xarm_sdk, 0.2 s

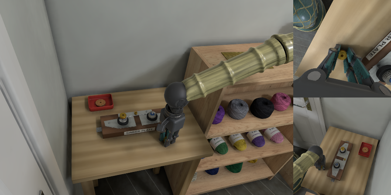R 620 -137 839, 0 0 -100, 100 5 0, 21. Base. Camera 242 250 1512, 61 -43 -66, -52 -85 7
arm.set_servo_cartesian([619.9, -137.2, 839.0, 179.7, 0.1, 92.7])
arm.set_gripper_position(163)
base.move(0.0, 0.0, 0.0)

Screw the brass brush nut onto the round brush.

arm.set_servo_cartesian([620.0, -137.2, 839.2, 179.6, 0.1, 92.6])
arm.set_gripper_position(110)
base.move(0.1, 0.0, 0.0)
